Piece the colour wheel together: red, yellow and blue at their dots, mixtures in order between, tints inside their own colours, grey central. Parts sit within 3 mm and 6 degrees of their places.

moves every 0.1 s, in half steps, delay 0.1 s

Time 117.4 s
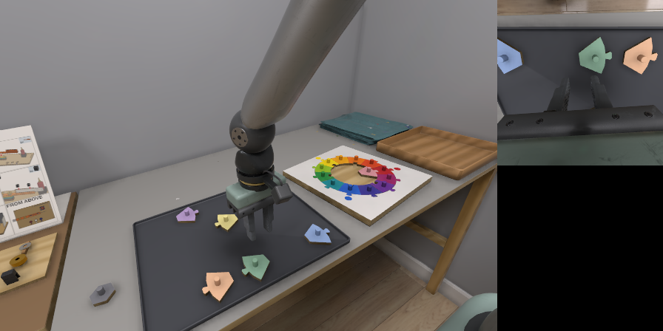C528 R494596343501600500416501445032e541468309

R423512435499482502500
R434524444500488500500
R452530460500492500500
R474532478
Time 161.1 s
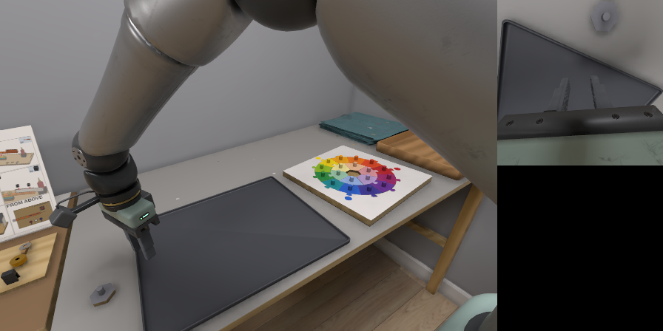C528 R433596334501600500416501554032e505490301

R416518458501486503500
R430528464500490500500
R455532477500494500500
R479530489
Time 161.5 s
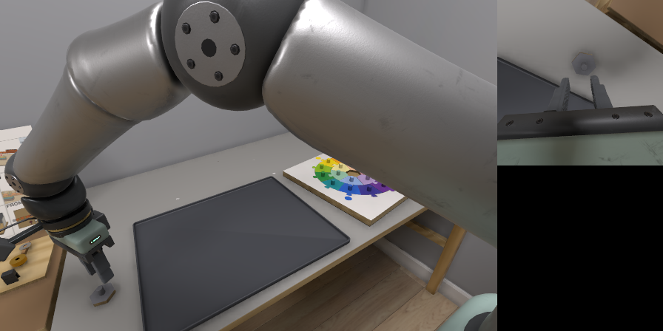C528 R416601326501600500411501546032e495503298

R493516497
R498506499
hold
hold
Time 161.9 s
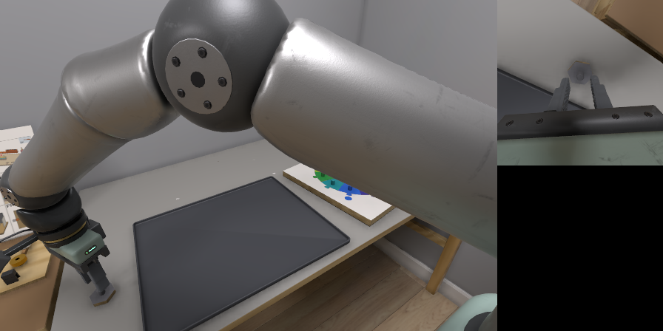C528 R415604325500600500411500546032e492507298

R498516499
R498532499500500500492
R498532499
R498518499
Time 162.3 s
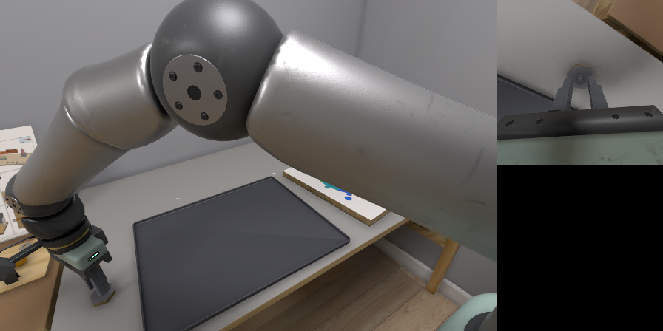C528 R415608325500600500411500546024e491509298

R500508500
hold
hold
R500500500500500500476
hold
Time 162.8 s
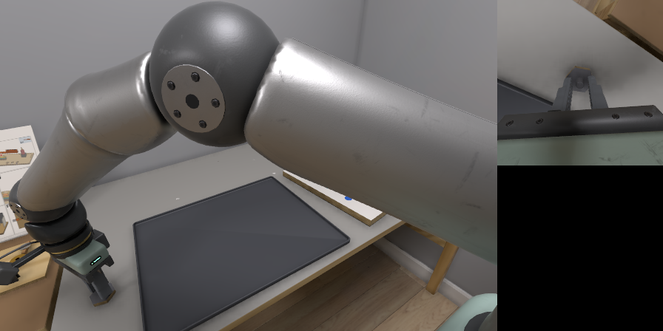C528 R414610325500600500411500545024e491510298

hold
R500500500
hold
hold
R501482503
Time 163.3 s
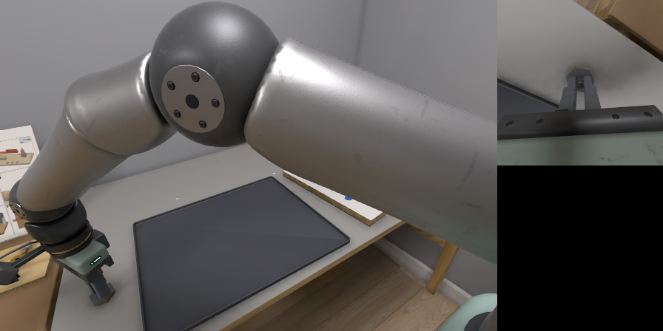C528 R414610325500600500411500545011e491510298

R508460506
R532444518500498500500
R554440531
R574454546500498500500
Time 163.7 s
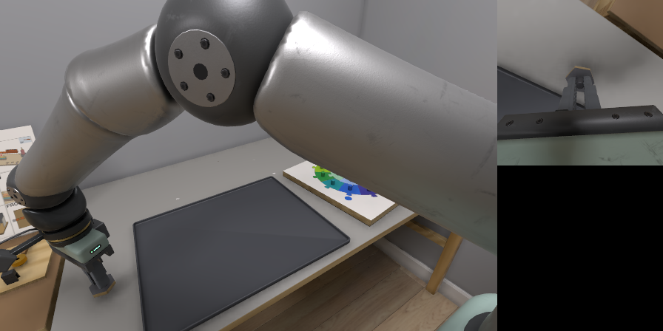C528 R417602327500600500411500545011e494504298

R588476554
R594492556498496499500
R594498555
R594500555501496498500
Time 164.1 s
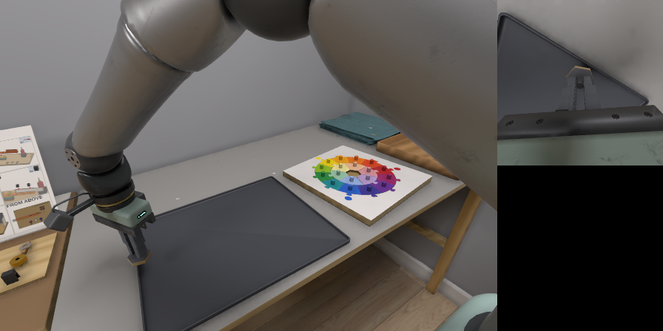C528 R436596338500600500410500543011e505491303

R594498556501494498500
R594498556500494500500
R594500556500496500500
R594500555500496500500
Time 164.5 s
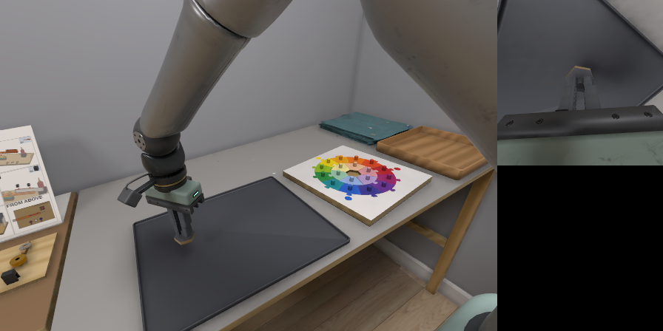C528 R457596350500600500408500539011e516483308

R594500556501494498500
R594500556501494498500
R592500556500494500500
R594500555498494499500
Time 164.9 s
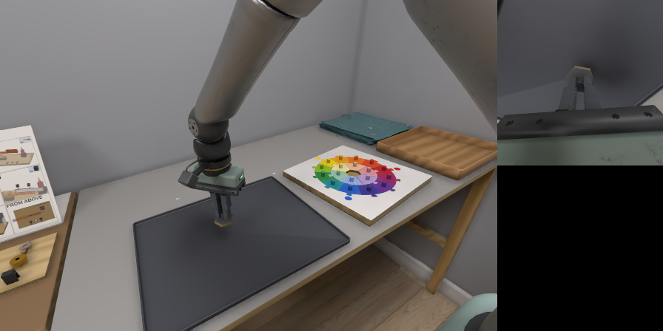C528 R477596362500600501407500536011e526478314

R596500555498494499500
R594500556500494500500
R594500556501494498500
R594500556501494498500
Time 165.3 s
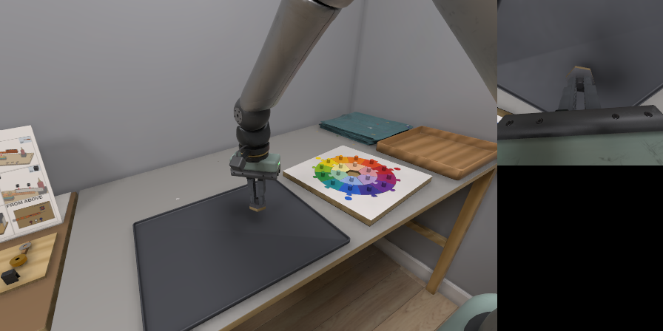C528 R498596374499600500405500531011e536475320

R594500556500494500500
R594500556500496500500
R594500556500496500500e547502533
R594500556500494500500
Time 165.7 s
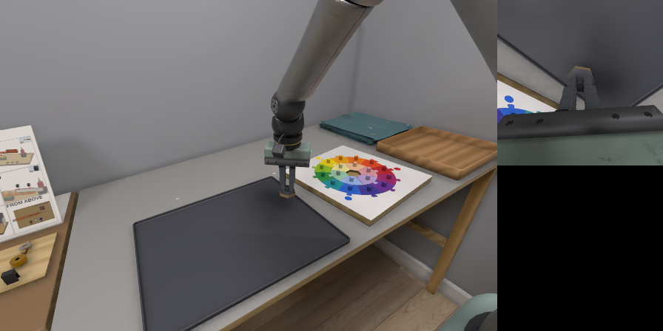C528 R519596387500600500404500527011e545475326

R596500555501494498500
R594500555501494498500
R594500556
R594500556502496501500
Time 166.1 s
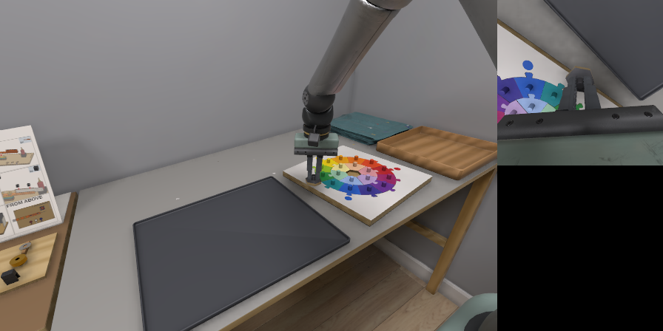C528 R540596399500600500403500523010e555477333

R594500556500496500500
R594502556500496500500
R592506556500496500500
R584514548
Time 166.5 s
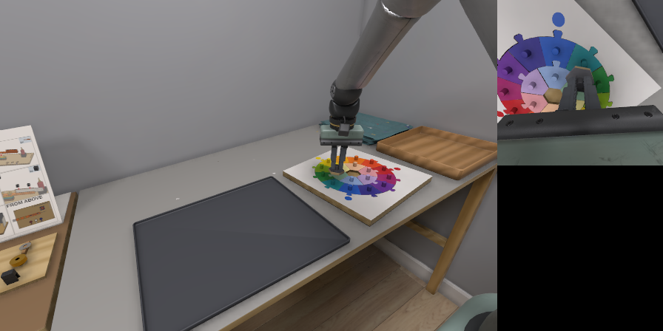C528 R561596411500600500402500520010e564481341

R570524540501498498500
R545530527
R522528516
R507516505502500501500
